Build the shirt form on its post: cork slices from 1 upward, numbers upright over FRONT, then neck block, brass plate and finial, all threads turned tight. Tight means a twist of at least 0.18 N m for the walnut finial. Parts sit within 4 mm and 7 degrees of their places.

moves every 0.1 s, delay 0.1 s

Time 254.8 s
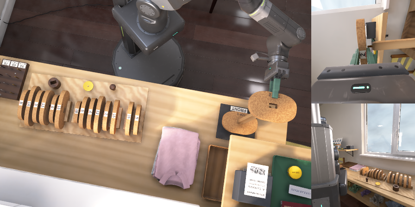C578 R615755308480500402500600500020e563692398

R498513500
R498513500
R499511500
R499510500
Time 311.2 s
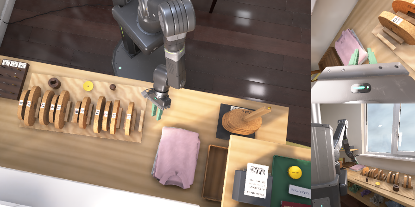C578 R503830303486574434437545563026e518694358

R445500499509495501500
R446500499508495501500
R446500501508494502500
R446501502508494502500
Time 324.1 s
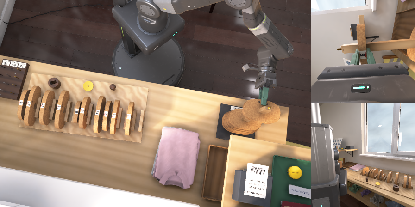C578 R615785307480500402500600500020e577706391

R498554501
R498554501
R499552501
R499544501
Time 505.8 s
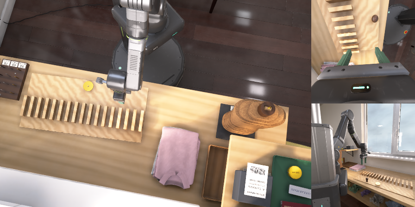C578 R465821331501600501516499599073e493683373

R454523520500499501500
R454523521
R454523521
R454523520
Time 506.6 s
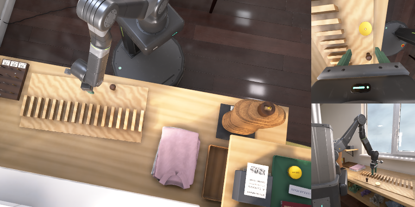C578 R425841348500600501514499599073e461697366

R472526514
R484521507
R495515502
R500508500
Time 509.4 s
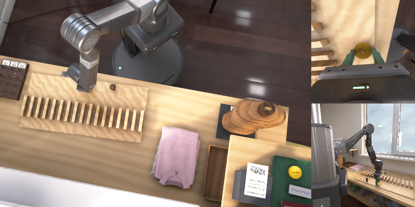C578 R415866353500600501514499599053e442719358

R501500501500500500490
R501500500500500500490
hold
R500500500500500500500
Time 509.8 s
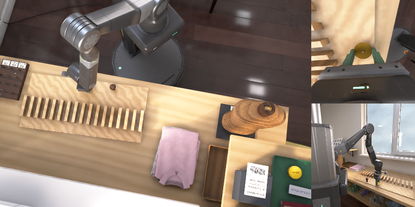C578 R415866353500600500514500599052e442718358

hold
hold
hold
R501494500
R502487500
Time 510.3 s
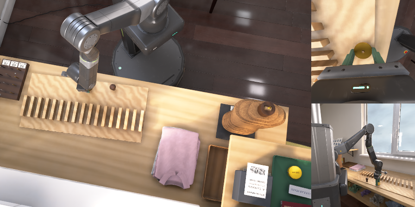C578 R415866353500600500514500599052e442719358

R506479499
R512473496
R526471491
R538471486
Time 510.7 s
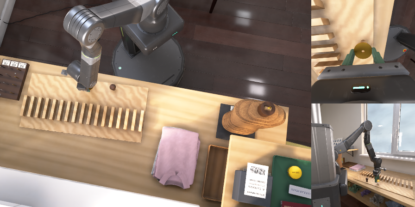C578 R419856351500600500514500599052e447711361

R545472483
R547473482
R547474481
R547475481
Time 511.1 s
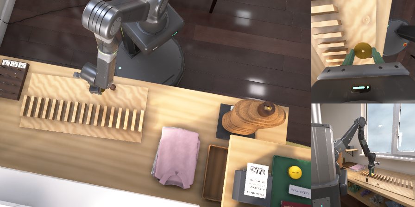C578 R438844344499600500514500599052e464700360

R547475481
R548475481
R547474480
R547474481
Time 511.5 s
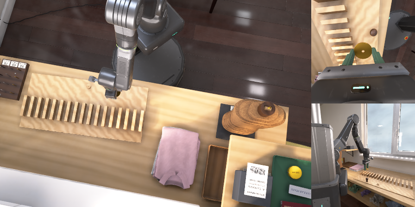C578 R459834335499600500514500599052e482691363

R547474482
R547474482
R547474481
R547474481
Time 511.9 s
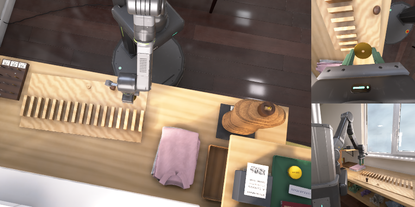C578 R479822327499600500514500599052e497685370

R547473483
R547472483
R547472483
R547473484
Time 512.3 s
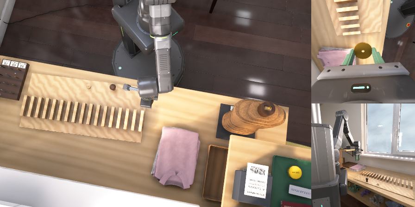C578 R499811319499600500514500599052e508681377

R547472485
R547472486
R547472487
R547472487
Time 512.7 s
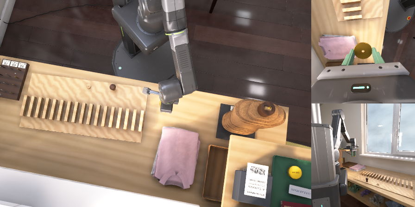C578 R520799313499600500514500599052e515679381

R547471488
R547471489
R547471490
R548472491
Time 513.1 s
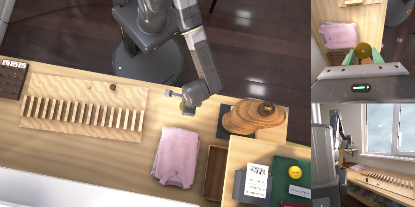C578 R540787307499600500514500599052e522679384

R548472492
R548472493
R548472494
R548472495
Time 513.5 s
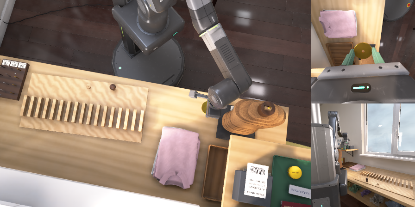C578 R561775303500600500514500599052e529681383

R549473496
R550474498
R550476499
R550477500
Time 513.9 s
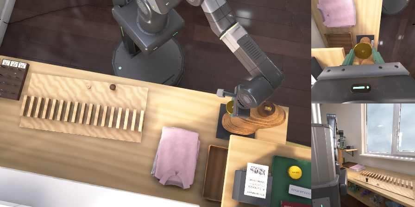C578 R583763302500600500514500599052e538685381

R547481501
R542487502
R529496501
R515502501
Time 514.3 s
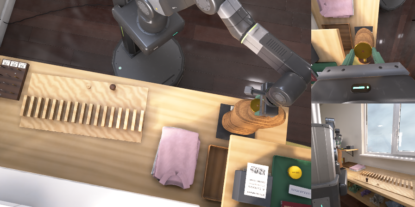C578 R603757302500600500514500599052e549692378

R504503500
R500500501
hold
hold
hold
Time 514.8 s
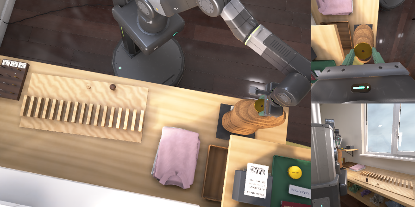C578 R605758302500600500514500599052e552694378

hold
R498499501
hold
R498499501
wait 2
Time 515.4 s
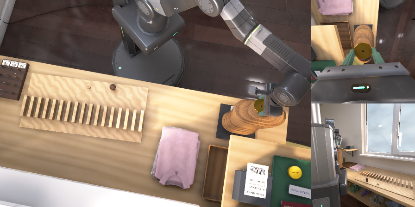C578 R605758302500600500514500599052e552694378

hold
R504499500
R509499500
R515499499
R517499498
R515500499
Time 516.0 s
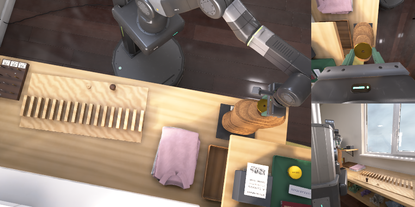C578 R609758301500600500514500599052e554696376

R511501500
R506501500
R501501500
R499502501
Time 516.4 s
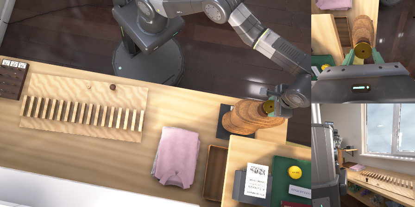C578 R614758301500600500514500599052e558700375

R499502501
R499503501
R499504501
R499505501
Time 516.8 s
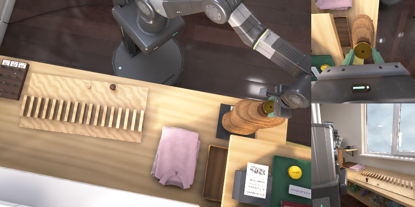C578 R614760301500600500514500599052e558700375

R499506501
R499506501
R499506500
hold
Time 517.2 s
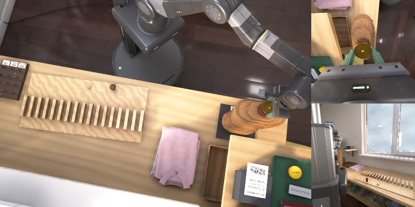C578 R614763301500600500514500599052e558700375

hold
hold
R499499501500500500510
hold
hold
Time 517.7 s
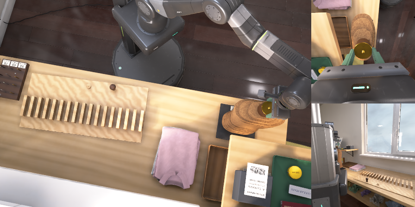C578 R614764301500600500514500599052e558700375

hold
hold
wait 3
R499493501
R496486501
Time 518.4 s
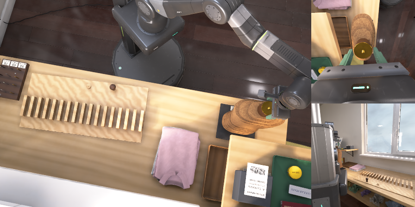C578 R614764301500600500514500599062e558700375

R485482502500498499500
R471484503500495500488
R456495503500493500500
R449508502500492500500
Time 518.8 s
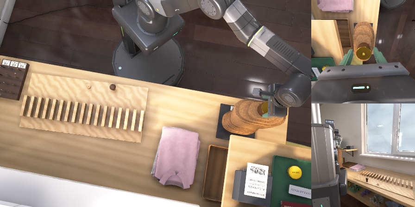C578 R606757301500600500509500600062e554696377

R447517501500491500500
R448521502500492500500
R449524504500492500500
R449525505500492500500
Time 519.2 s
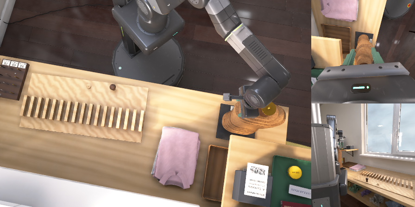C578 R583765302501600500496500600050e541687381

R450525506500492501500
R451526507500493501500
R452527509500493500500
R452527510500493500500
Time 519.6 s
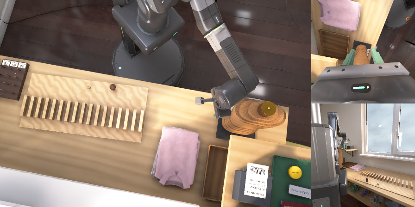C578 R562777304500600501485499599050e531682383

R452527511500492501500
R453527512499492500500
R453527514499493500500
R453527515500493501500
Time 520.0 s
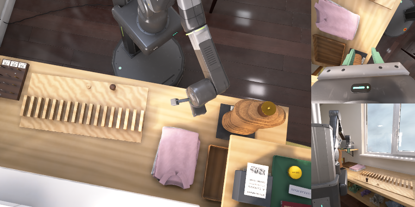C578 R541789309501600500473500596050e524680384

R454527515500493501500
R454527516500493500500
R454526517500493500500
R454526519500493501500
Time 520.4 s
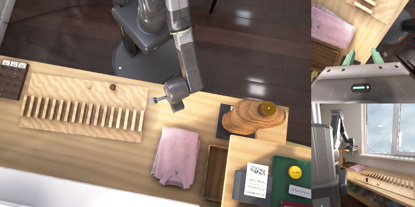C578 R521802315501600500463500593050e517679382

R455527519500493501500
R455527520500493500500
R455526521500493500500
R455525521500493501500
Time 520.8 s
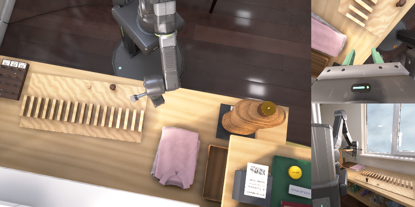C578 R501814323501600501453500588050e511680378

R455525522500493501500
R456526522500493500500
R456526523499493500500
R456526523499493501500
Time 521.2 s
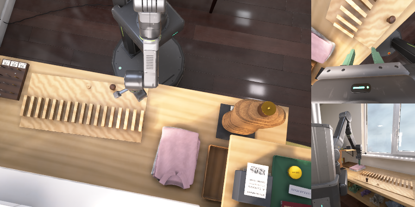C578 R482825332501600501444500583050e501684371

R457525524500492501500
R457526524500492501500
R457527524500492501500
R459528523500492501500
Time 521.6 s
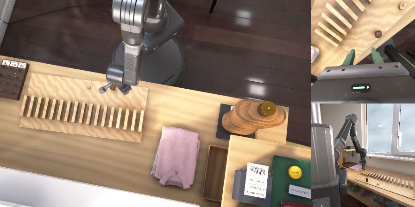C578 R463837342501600500435501576050e487690364

R466528520500493501500
R474527516500495501500
R486522508
R495516503
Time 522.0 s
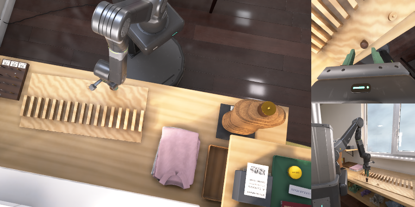C578 R449849350501600500428500569050e471699358

R500508501
hold
R501499500500500500500
hold
hold
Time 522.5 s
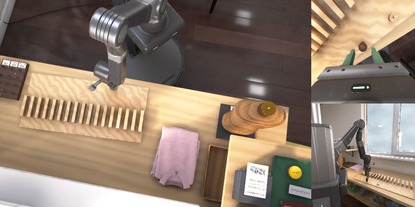C578 R448852350500600500428500569050e469703355

hold
hold
R502500501
hold
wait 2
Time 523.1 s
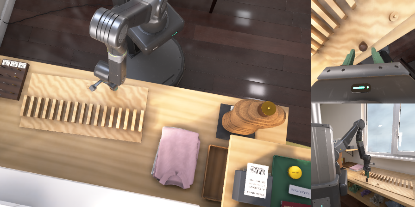C578 R449852350500600500428500569050e469703355

R501506501
R501513501
R501520500
R501524500
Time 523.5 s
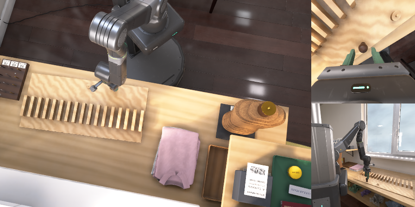C578 R449856350500600500428500569050e468706352

R501521501
R501515501
R500508501
hold
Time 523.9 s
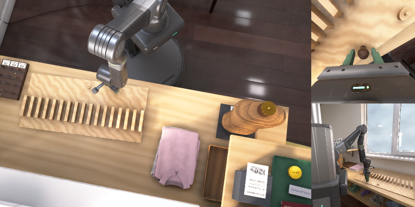C578 R449865350500600500428500569050e465715346

hold
R501499501500500500460
R501500500500500500460
R501500500500500500460
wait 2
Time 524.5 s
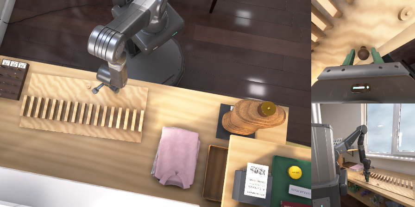C578 R449865350500600500428500569044e465715346

R500499501500500500466
hold
hold
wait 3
R501494501
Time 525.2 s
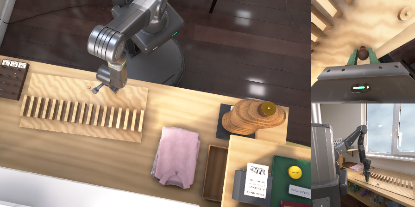C578 R449865350500600500428500569032e465715346

R501487501
R503480499500497500500
R506476497500494500500
R513473493500489500500
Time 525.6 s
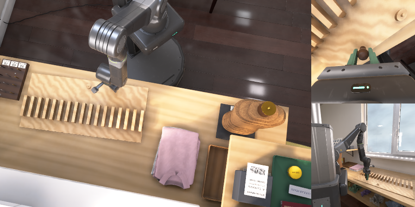C578 R450858349500600500426500567032e467710349

R521471488500485500500
R529469484500482500500
R534469481500481500500
R537469479500482500500
